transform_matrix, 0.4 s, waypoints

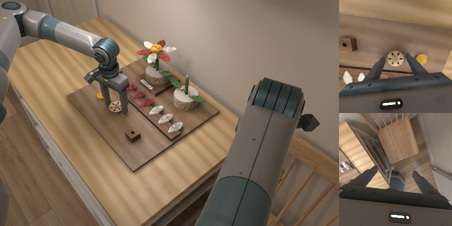R 681 30 277, 0 0 -100, 0 -100 0, 128. L 353 540 28, 0 0 -100, -78 63 0, 78. Base. Camera 495 -268 862, 6 67 -74, 100 -8 0
right matrix: 1.000 0.000 -0.002 0.681 0.000 -1.000 -0.002 0.030 -0.002 0.002 -1.000 0.277; gripper: 0.128
left matrix: -0.631 -0.776 -0.003 0.353 -0.776 0.631 0.001 0.540 0.001 0.003 -1.000 0.028; gripper: 0.078
base: 0.000 0.000 0.000

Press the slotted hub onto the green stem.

right matrix: 1.000 0.000 -0.001 0.681 0.000 -1.000 -0.001 0.030 -0.001 0.001 -1.000 0.278
left matrix: -0.631 -0.776 -0.001 0.353 -0.776 0.631 -0.008 0.541 0.007 -0.004 -1.000 0.027; gripper: 0.046
